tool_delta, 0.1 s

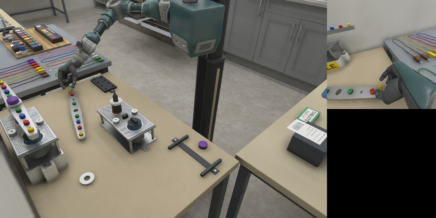R -461 606 988, 12 71 -69, -99 1 -16, 14, tips 15 26 124, 15 67 125, 6 43 74, -10 41 66, -21 40 59. Base. Camera 1458, -1 60 80, 100 1 0

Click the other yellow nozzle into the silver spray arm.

R489500513500500500501t500500500i500501500m500500499r500500500l500500500 B500500500
